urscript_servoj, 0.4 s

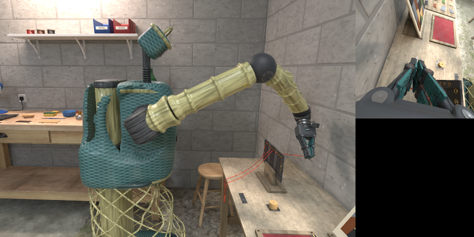R joints 120 2 40 76 -65 -89 -35, 846 -65 925, -3 -60 -80, -100 5 0, 3. Torso joints 545. Base. Camera 259 -1119 1326, -5 98 -22, 100 5 0
servoj([2.0977, 0.0321, 0.6961, 1.3177, -1.1270, -1.5499, -0.6149])
rq_move(248)
set_torso([0.545])
set_base([0.000, 0.000, 0.0000])

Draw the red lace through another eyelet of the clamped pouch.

servoj([2.0062, 0.0201, 0.6693, 1.0818, -0.6893, -1.7802, -0.0210])
rq_move(255)
set_base([0.000, 0.000, 0.0004])
